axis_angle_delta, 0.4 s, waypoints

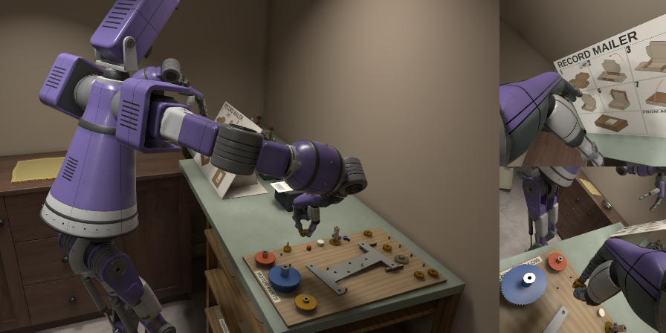R 208 -548 143, 5 -1 -100, 8 100 0, 2, tips 15 35 124, 16 60 125, 6 45 63, -10 43 56. L 496 175 245, 0 0 -100, -100 0 0, 96, tips 15 12 123, 21 -106 124, 4 -106 125, -13 -107 122. Base. Camera -627 -1011 725, 72 57 -39, 63 -77 4

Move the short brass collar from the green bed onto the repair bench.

right position: 6.3 12.2 -4.6; rotation: 0.00 -0.01 -1.00 21.8; gripper: 0.0; thumb: 0.2 1.4 -0.5; index: 0.3 -1.3 -0.5; middle: 0.0 0.0 0.0; ring: 0.0 0.0 0.0
left position: 0.0 0.0 0.0
